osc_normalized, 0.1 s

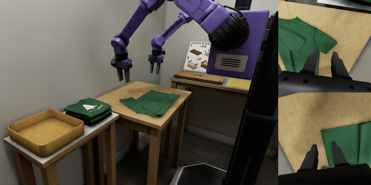R 524 -191 872, 5 0 -100, -100 0 -5, 36. L 560 140 884, 1 -20 -98, 100 -6 2, 36. Base. Camera 27 920 1149, 46 -82 -34, -87 -50 4

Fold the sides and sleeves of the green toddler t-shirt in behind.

[0.002, -0.004, -0.011, 0.013, 0.017, 0.001, 0.24, 0.007, -0.011, -0.020, 0.067, -0.003, -0.030, 0.24, 0.000, 0.000, 0.000]
